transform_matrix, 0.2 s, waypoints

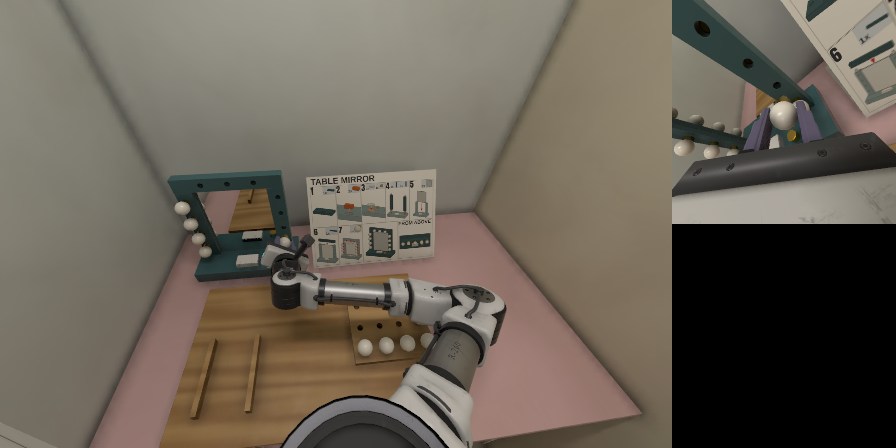R 689 294 149, 82 45 -35, 24 -83 -51, 34. Base. Head 15 42. Camera 251 22 670, 72 19 -67, 26 -97 0
matrix: 0.515 0.236 0.824 0.689 -0.340 -0.827 0.449 0.294 0.787 -0.511 -0.346 0.149; gripper: 0.034
base: 0.000 0.000 0.000
head: 0.263 0.735

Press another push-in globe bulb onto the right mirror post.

matrix: 0.432 0.283 0.856 0.695 -0.364 -0.814 0.453 0.302 0.825 -0.507 -0.248 0.147; gripper: 0.024
